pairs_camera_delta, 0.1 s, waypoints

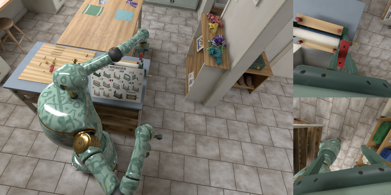R -26 282 945, -8 54 84, 37 80 -48, 110. L -46 -351 1373, -9 53 84, 99 13 3, 23. Base. Camera 1219, 9 -54 -84

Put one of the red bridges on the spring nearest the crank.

R: position x=-1 y=-1 z=+0 rotation rx=+0.1 ry=-0.3 rz=+0.2 | L: position x=+8 y=+19 z=+19 rotation rx=-0.1 ry=+0.9 rz=+1.0 grip=-23 | base forward=+0 left=+0 turn_left=+0.0
